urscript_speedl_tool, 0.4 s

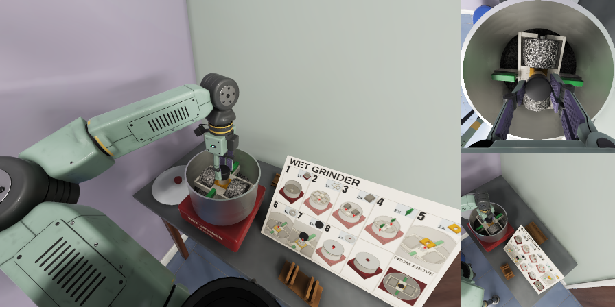R -26 351 359, 0 100 0, 45 0 90, 44. Base. Camera 581, 0 62 78, 100 0 0

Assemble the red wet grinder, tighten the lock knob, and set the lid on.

speedl(in_tool([-0.001, 0.000, 0.000, 0.00, 0.00, 2.22]), a=5)
rq_move(181)
set_base([0.000, 0.000, 0.000])
